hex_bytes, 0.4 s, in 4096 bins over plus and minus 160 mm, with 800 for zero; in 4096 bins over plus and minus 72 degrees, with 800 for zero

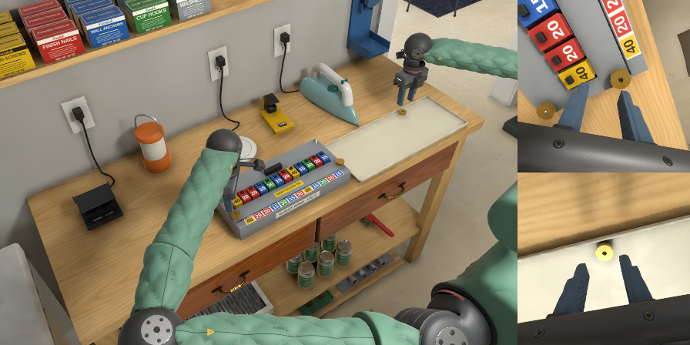R 485 996 1305, 0 100 0, 85 0 52, 38. L -110 963 823, 0 100 1, -13 0 -99, 36. Base. Camera 1066, -2 72 70, 100 3 0

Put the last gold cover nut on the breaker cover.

8008138A28067FA7E8A728808B78307FB8063C0ABE800800800
